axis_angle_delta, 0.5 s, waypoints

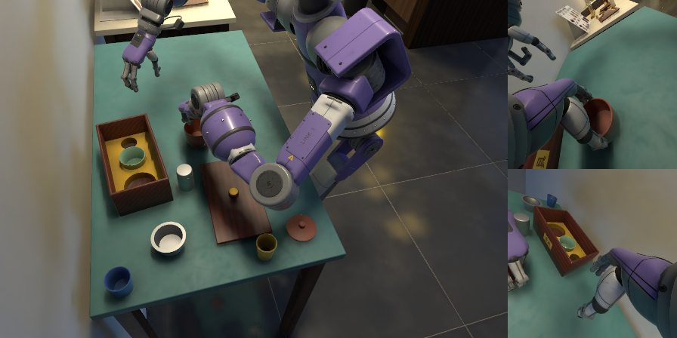R 488 -217 155, 0 0 -100, 86 50 0, 75, tips 15 2 125, 24 92 126, 6 91 125, -10 41 66. L 376 -70 54, 0 0 -100, -26 97 0, 78, tips 15 -2 125, 24 -94 126, 6 -94 125, -10 -40 60. Base. Camera 537 707 820, -26 -57 -77, -93 37 4

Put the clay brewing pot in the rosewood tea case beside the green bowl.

right position: 0.0 0.0 0.0; gripper: 7.5; thumb: 0.0 0.0 0.0; index: 0.0 0.0 0.0; middle: 0.0 0.0 0.0; ring: 0.0 0.0 0.0
left position: 0.0 0.0 1.3; rotation: 0.05 0.09 0.99 0.3; gripper: 6.3; thumb: 0.1 -1.7 0.0; index: 0.0 0.8 0.1; middle: 0.0 0.9 -0.1; ring: 0.0 -0.1 -0.4
base: 0.0 0.0 0.0
